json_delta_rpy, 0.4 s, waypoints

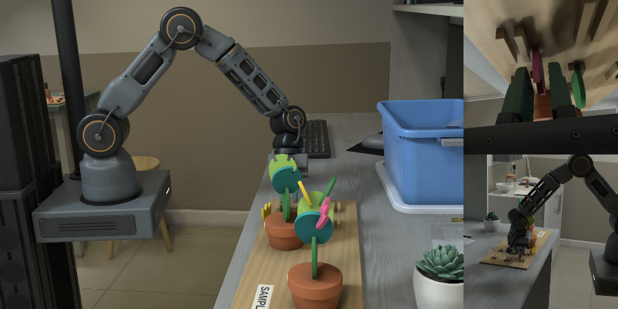R 504 -47 51, -4 -41 -91, 100 -10 0, 20. Base. Camera 424 -1204 498, -4 96 -28, 100 3 -5

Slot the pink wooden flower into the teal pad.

{"arm": {"position": {"x": 0.0, "y": 0.1, "z": 0.4}, "grip": 0.00}}
